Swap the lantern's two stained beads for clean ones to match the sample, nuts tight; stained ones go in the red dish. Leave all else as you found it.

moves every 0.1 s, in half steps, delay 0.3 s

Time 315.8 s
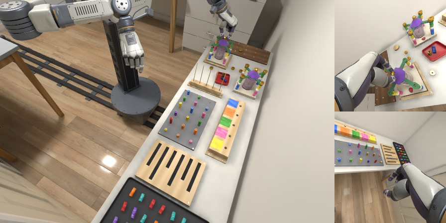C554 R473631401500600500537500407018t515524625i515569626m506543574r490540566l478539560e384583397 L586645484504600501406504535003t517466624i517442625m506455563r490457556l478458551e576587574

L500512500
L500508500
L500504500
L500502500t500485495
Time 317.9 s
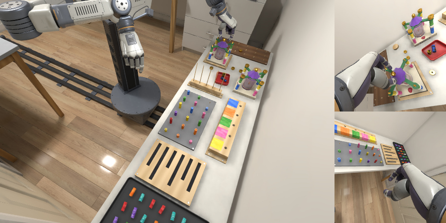C554 R473631401500600500537500407018t515524625i515569626m506543574r490540566l478539560e384583397 L586647484504600501406504535016t515475625i515431626m506457571r490459564l478461558e576587574

L545506518500472503500
L565530528500460503500
L577550534500452503500e503504490
L582560537498448501500e505504481
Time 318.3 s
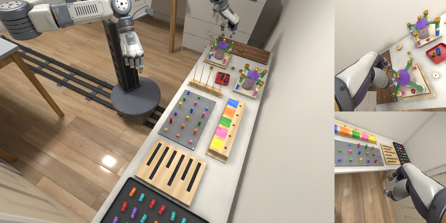C554 R473631401501600500537500407018t515524625i515569626m506543574r490540566l478539560e384583397 L590644486504600501403503525015t515475625i515431626m506457574r490460566l478461559e575586574

L584564536498448501500
L581566536498450501500
L578568535498452501500
L571568533500454500500
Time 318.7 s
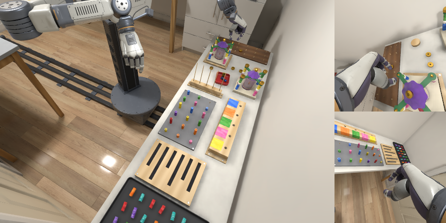C554 R473631401501600500537500407018t515524625i515569626m506543574r490540566l478539560e384583397 L607655493501600501401501489015t515475625i515431626m506457574r490460566l478461559e576588572

L555562525500462500500
L541550516500474500500
L523530510500486500500
L509514505499494498500
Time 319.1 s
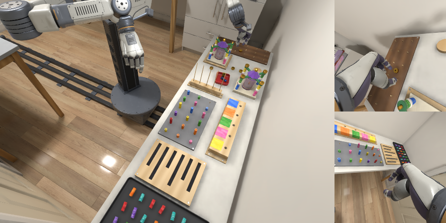C554 R473631401500600500537500407018t515524625i515569626m506543574r490540566l478539560e384583397 L622669500500600500409500457015t515475625i515431626m506457574r490460566l478461559e578592565

L503504500499498498500
hold
L500500500
hold
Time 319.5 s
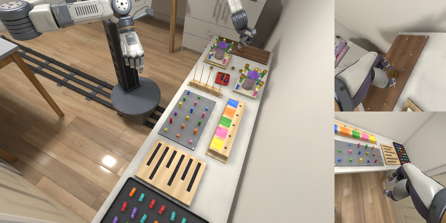C554 R473631401500600500537500407018t515524625i515569626m506543574r490540566l478539560e384583397 L625674502500600500413500451015t515475625i515431626m506457574r490460566l478461559e578594563

hold
L498504501
L498510501
L498516501
L500516500e503498488
L499514498e501500492
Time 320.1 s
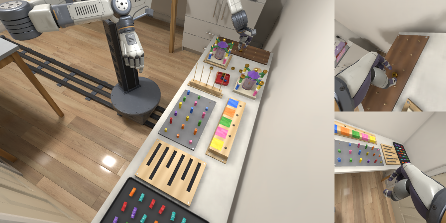C554 R473631401500600500537500407018t515524625i515569626m506543574r490540566l478539560e384583397 L625674502500600500413500451015t515475625i515431626m506457574r490460566l478461559e578594563

L499508498e500500497
hold
L501502502
hold
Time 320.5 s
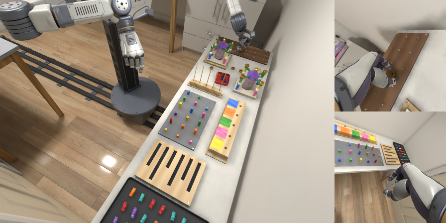C554 R473631401501600500537500407018t515524625i515569626m506543574r490540566l478539560e384583397 L625678502500600500413500451015t515475625i515431626m506457574r490460566l478461559e579594561

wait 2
Lt500493500i500506500
hold
Lt500493500i500506500
Lt500495499i500504499
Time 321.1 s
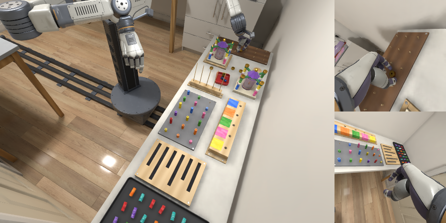C554 R473631401500600500537500407018t515524625i515569626m506543574r490540566l478539560e384583397 L625678502500600500413500451015t515474625i515431626m506457574r490460566l478461559e579594561

Lt501489497i502510497m500500498r500499498l501500499
Lt502484494i503516494m500500497r500500497l501500497
Lt502483494i503517494m500500497r500500497
Lt502483494m500500497r500500497l501500497
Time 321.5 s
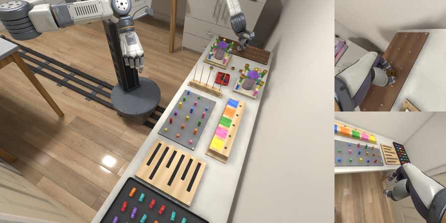C554 R473631401501600500537500407018t515524625i515569626m506543574r490540566l478539560e384583397 L625678502500600500413500451007t515469625i515436626m506457574r490460566l478461559e579594561

Lm500500497r500500497l500500498
Lm500500497r500500497l500500498
L499498498m500500497r500500497l500500498
L499494498
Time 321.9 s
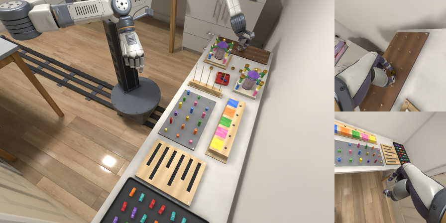C554 R473631401500600500537500407018t515524625i515569626m506543574r490540566l478539560e384583397 L625678502500600500413500451006t515468624i516438625m507456570r490460562l479461556e579594561

L500484500m500500497r500499497l500499498
L501472502
L500460500m500500497l500499498
L498448497500498500500m500499498r499499499l500499499
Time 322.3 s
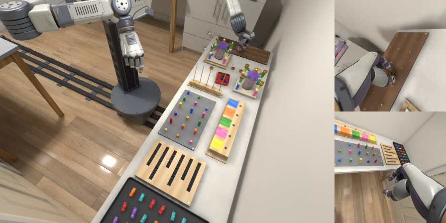C554 R473631401500600500537500407018t515524625i515569626m506543574r490540566l478539560e384583397 L625677502500600500413500451006t515468624i516438625m507456567r491460559l479461553e579594562

L491436495501494502500
L485422491501488502500
L469418483500478500500m500499499r500498499l500499499
L453416473500464500500e504470469
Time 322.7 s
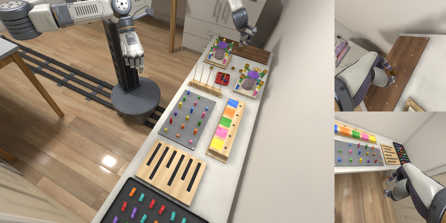C554 R473631401500600500537500407018t515524625i515569626m506543574r490540566l478539560e384583397 L624668501500600500413500450006t515468624i516438625m507456564r490459557l478459551e578591564

L436428464500454500500
L424444455501444502500
L424468455501444502500
L438492462503452500500e501486433
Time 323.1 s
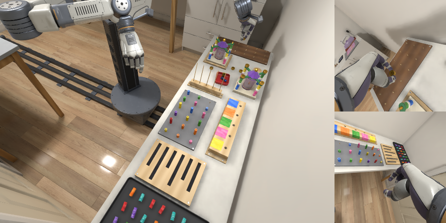C554 R473631401500600500537500407018t515524625i515569626m506543574r490540566l478539560e384583397 L615649496500600499428500431006t515468624i516438625m507455563r490457556l478458551e579586559

L457512478503468500500e499482450
L479518489500484500500e499488473
L492518496498494501500e500496490
L500512500e499494496
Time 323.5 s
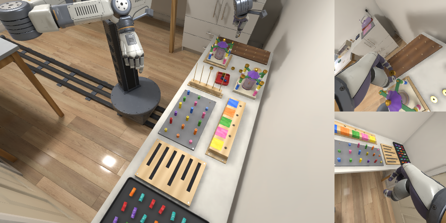C554 R473631401500600500537500407018t515524625i515569626m506543574r490540566l478539560e384584397 L603646489501600500452500412006t515468624i516438625m507455562r490457556l478458550e580583546

hold
hold
L499500498
hold
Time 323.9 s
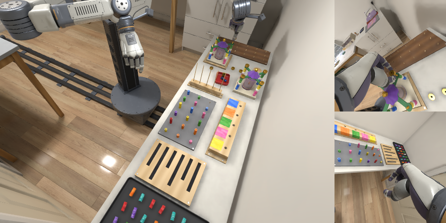C554 R473631401500600500537500407018t515524625i515569626m506543574r490540566l478539560e384583397 L601649488500600500456500410006t515468624i516438625m507455562r490457556l478458550e580582544

Lt503483494
hold
L500506500
L498510501
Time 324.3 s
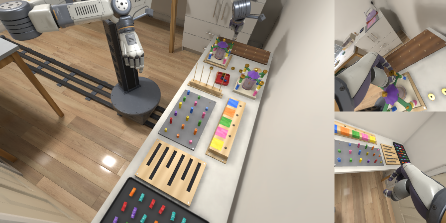C554 R473631401500600500537500407018t515524625i515569626m506543574r490540566l478539560e384583397 L601648488500600500456500410006t515468624i516438625m507455562r490457556l478458550e580582544

L498514501
L498516501
L500516500
L500512500
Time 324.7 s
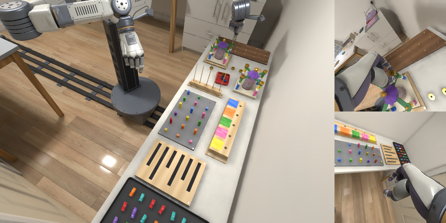C554 R473631401500600500537500407018t515524625i515569626m506543574r490540566l478539560e384583397 L601650488500600500456500410006t516468624i516438625m507455562r490457556l478458550e580583544

L500506500
L500502500
hold
hold
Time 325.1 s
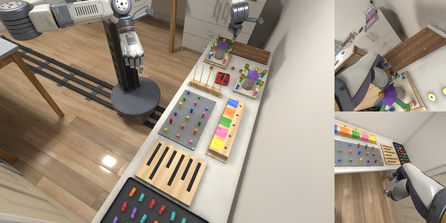C554 R473631401500600500537500407018t515524625i515569626m506543574r490540566l478539560e384583397 L601653488500600500456500410006t516468624i516438625m507455562r490457556l478458550e580584544

L500504500
L500506500
L500508500
L500506500
L500504500
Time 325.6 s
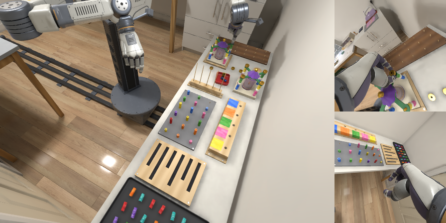C554 R473631401500600500537500407018t515524625i515569626m506543574r490540566l478539560e384583397 L601654488500600500456500410006t516468624i516438625m507455562r490457556l478458550e580584544

L500502500500504500500
L500502500500522500500
L501502502500546500500
L501502502500576500500e499488551
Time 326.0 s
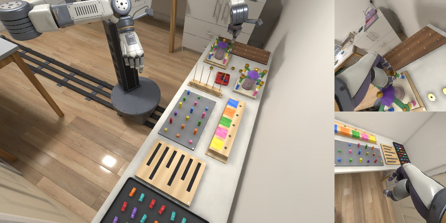C554 R473631401501600500537500407018t515524625i515569626m506543574r490540566l478539560e384583397 L601654488500600500455500411006t516468624i516438625m507455562r490457556l478458550e580584544

L501502502500596500500
L501502502500604500500
L501502502500604500500e488506595
L501502502500604500500
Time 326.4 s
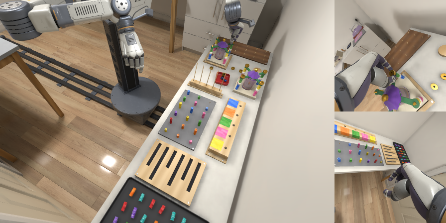C554 R473631401501600500537500407018t515524625i515569626m506543574r490540566l478539560e384583397 L601654488500600500418500442007t516468624i516438625m507455562r490457556l478458550e580583553

L501502502498606501500
L503502500498606501500
L503502500498606501500
L503502500497598500500
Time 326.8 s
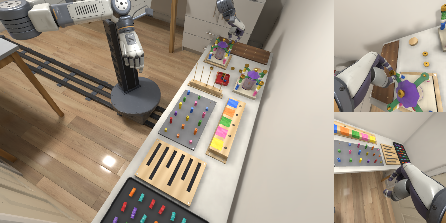C554 R473631401501600500537500407018t515524625i515569626m506543574r490540566l478539560e384583397 L601654489500600501401500514007t516468624i516438625m507455562r490457556l478458550e576585573

L501502502497588500500
L501502502500580500500
L503502500501574502500
L502502499500572503500
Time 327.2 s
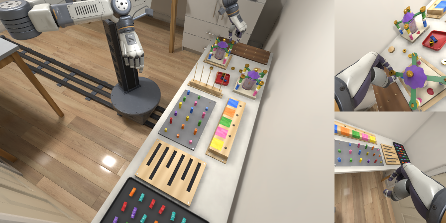C554 R473631401501600500537500407018t515524625i515569626m506543574r490540566l478539560e384583397 L601654489500600500434500575006t517468624i516438625m507455562r490457556l478458550e570588587

L502502499498570501500
L503502500498570501500t500484495i502517494
L502500499498574501500
L502502499500580500500
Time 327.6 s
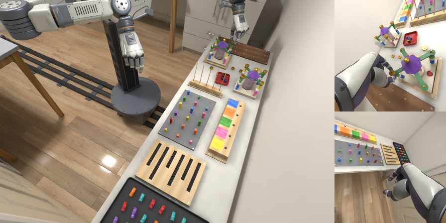C554 R473631401501600500537500407018t515524625i515569626m506543574r490540566l478539560e384583397 L601654488500600501480499598006t517468624i516437625m507455562r490457556l478458550e570589587

L502502499500590500500
Re501500502 L502502499500598500500e530492418
L502502499501604502500
L502500499502606499500
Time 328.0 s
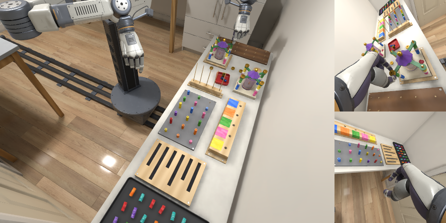C554 R473631401501600500537500407018t515524625i515569626m506543574r490540566l478539560e384583397 L601654488500600500537500593006t517468624i515438625m507455562r490457556l478458550e574588578

L500502497500606500500
L502502499502608499500e513502391
L500502500503608500500e504492395
L499500498503608500500
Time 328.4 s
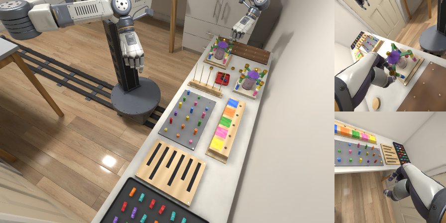C554 R473631401500600500537500407018t515524625i515569626m506543574r490540566l478539560e384583397 L601654488500600499590500543006t517468624i515438625m507455562r490457556l478458550e579588559

L499500498502606499500e497490418
L500500500503598498500
L500500500503582498500t499484495
L500500500502558499500
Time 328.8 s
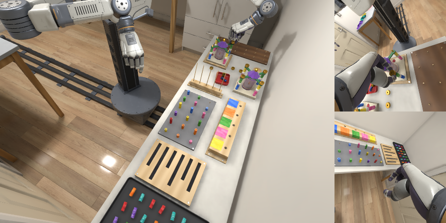C554 R473631401500600500537500407018t515524625i515569626m506543574r490540566l478539560e384583397 L601655488499600499595500469006t517468624i515438625m507455562r490457556l478458550e580587540

L500500500502530499500
hold
hold
hold
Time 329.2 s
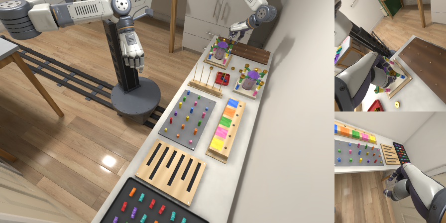C554 R473631401500600500537500407018t515524625i515569626m506543574r490540566l478539560e384583397 L601654488500600499573500432007t516468624i515438625m507455562r490457556l478458550e579586535

L502500499500494500500t499491497i501510497
L502500499500486500500t500499500i500501500
L500500500500468500500t500502500i500498500e502500506
L500498500500448500500t501504500i500496500
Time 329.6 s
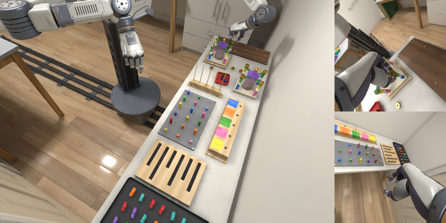C554 R473631401501600500537500407018t515524625i515569626m506543574r490540566l478539560e384583397 L601654488500600500574500432007t516468624i515437625m507455562r490457556l478458550e579586535

L501496502500422500500t501504500
L501496502500400500500e506504559
Re500504500 L502496503500388500500t500503500m500501505r500501502l500501501
L500496503500386500500t499502500m500501506r500502506l501502505e498494598
